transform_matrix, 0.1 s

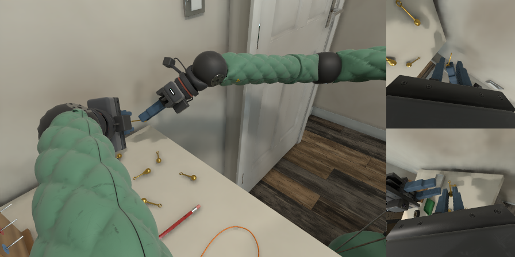R 668 630 107, 31 81 -50, 63 -57 -53, 11. L 658 682 120, 63 -57 -53, 49 -24 84, 28. Camera 180 788 439, 67 -42 -61, -57 -82 -6
right matrix: 0.711 0.630 0.312 0.668 0.150 -0.569 0.808 0.630 0.687 -0.528 -0.499 0.107; gripper: 0.011
left matrix: 0.604 0.489 0.629 0.658 0.787 -0.243 -0.566 0.682 -0.124 0.838 -0.532 0.120; gripper: 0.028

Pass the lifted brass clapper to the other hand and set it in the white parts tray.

right matrix: 0.709 0.632 0.312 0.668 0.150 -0.568 0.809 0.630 0.689 -0.527 -0.498 0.107; gripper: 0.000
left matrix: 0.604 0.489 0.629 0.661 0.787 -0.243 -0.566 0.678 -0.124 0.838 -0.532 0.116
